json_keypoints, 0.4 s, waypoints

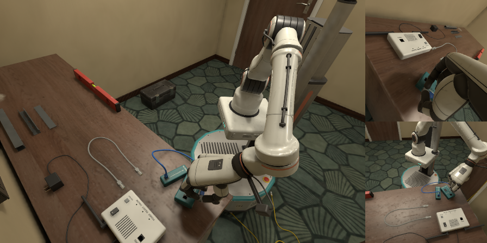R 377 561 822, 1 2 -100, 96 -29 0, 0, tips 25 52 155, 26 79 157, 9 64 92, -15 60 82, -31 59 74. Camera 480 824 1402, -7 -73 -68, -100 3 7
{"arm": {"points": [376.0, 558.0, 942.3, 367.9, 563.7, 822.3, 387.0, 557.9, 822.4], "thumb": [24.8, 51.8, 154.6], "index": [25.9, 79.3, 156.7], "middle": [9.2, 63.7, 91.5], "ring": [-14.6, 59.8, 81.8], "little": [-30.9, 58.7, 74.5]}}

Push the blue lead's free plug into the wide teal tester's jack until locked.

{"arm": {"points": [366.7, 479.1, 945.5, 357.3, 481.6, 825.4, 377.3, 481.6, 825.5], "thumb": [25.3, 54.9, 152.6], "index": [26.9, 75.9, 154.8], "middle": [9.2, 63.8, 91.5], "ring": [-14.3, 59.5, 81.8], "little": [-30.1, 58.2, 75.0]}}
